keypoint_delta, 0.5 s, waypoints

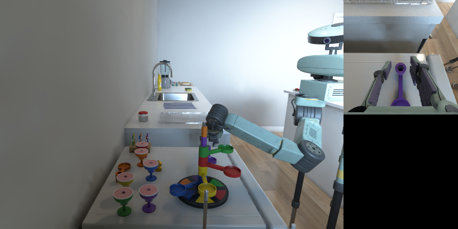R 178 380 966, 1 71 70, 100 0 -1, 46. Base. Camera 1292, 0 25 97, 100 0 0

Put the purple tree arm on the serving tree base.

R500529500
